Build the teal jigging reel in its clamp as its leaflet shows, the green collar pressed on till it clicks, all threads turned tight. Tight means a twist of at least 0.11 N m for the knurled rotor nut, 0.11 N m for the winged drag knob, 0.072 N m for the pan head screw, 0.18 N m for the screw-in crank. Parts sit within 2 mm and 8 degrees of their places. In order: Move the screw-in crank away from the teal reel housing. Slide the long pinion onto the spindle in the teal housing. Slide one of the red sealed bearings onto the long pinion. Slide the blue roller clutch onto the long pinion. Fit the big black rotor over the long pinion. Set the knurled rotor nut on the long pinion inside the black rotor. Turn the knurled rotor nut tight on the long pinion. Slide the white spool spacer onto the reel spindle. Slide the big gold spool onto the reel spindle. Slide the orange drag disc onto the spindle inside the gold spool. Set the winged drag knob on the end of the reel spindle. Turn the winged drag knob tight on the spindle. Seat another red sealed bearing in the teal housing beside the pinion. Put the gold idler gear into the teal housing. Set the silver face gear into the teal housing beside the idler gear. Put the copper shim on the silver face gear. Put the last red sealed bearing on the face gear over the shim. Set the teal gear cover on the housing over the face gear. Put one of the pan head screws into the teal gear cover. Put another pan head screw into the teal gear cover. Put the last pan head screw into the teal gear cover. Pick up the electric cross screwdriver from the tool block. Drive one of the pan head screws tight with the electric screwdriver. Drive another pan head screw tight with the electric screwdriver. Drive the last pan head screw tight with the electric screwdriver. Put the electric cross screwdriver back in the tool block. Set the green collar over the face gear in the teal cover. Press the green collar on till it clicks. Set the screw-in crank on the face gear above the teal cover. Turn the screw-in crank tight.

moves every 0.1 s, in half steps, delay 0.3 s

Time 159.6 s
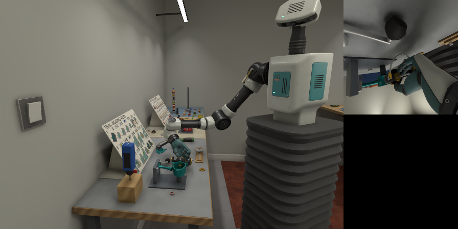C512 R505608481501495400563577496029t513523625i524567626m506567625r490540566l478539560e569572542

R508492549505500539500
R507486545505500539500
R502476536504500535500
R498470527505500529500
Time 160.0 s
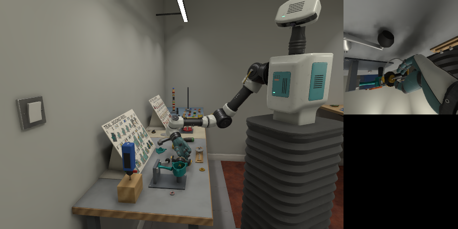C512 R506608490500497400550587497025t515527625i524566626m507568626r490540566l478539560e575571552

R498476514503500518500
hold
R502496499
hold
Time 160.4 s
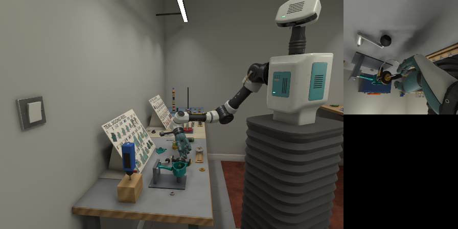C512 R506604497501500400529596501025t515527625i524566626m506567626r490540566l478539560e579567562

hold
R499490538512498506500t500497500i500503500m500502500
R498484580525494509500
R498478605531492511500
